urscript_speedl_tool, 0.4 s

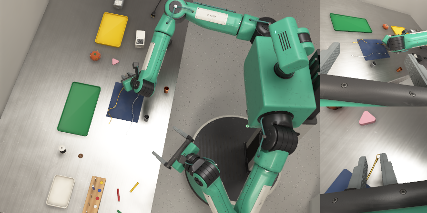R -43 1665 1006, -40 63 66, 85 1 52, 22. L 121 1392 561, -65 32 69, 62 -31 72, 110. Camera 1686, 6 89 45, 100 -7 0

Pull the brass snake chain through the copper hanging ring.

speedl(in_tool([-0.008, -0.001, 0.007, 0.00, 0.00, 0.00]), a=5) # right
rq_move(204) # right
speedl(in_tool([0.000, 0.000, 0.000, 0.00, 0.00, 0.00]), a=5) # left
rq_move(0) # left
